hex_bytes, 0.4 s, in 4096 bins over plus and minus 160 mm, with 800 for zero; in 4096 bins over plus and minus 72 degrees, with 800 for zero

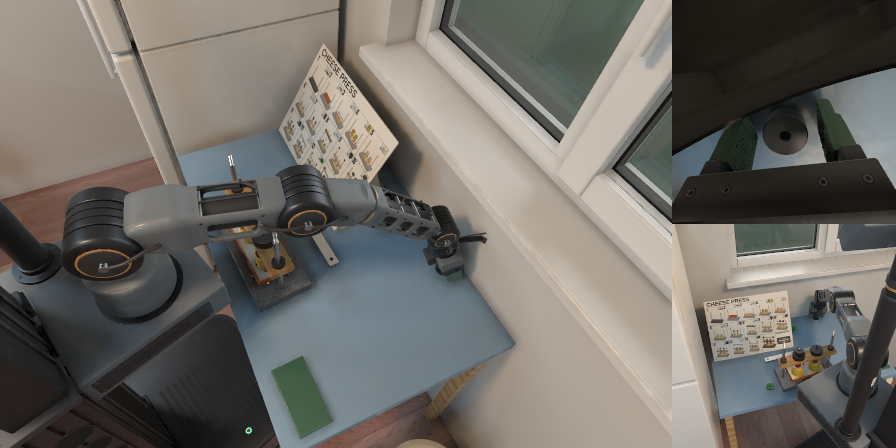R 305 943 568, 33 94 9, 24 0 -97, 62. Base. Camera 965, 2 81 59, 100 -3 0

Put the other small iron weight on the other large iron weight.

7FF7FE809800800800C3F800800800
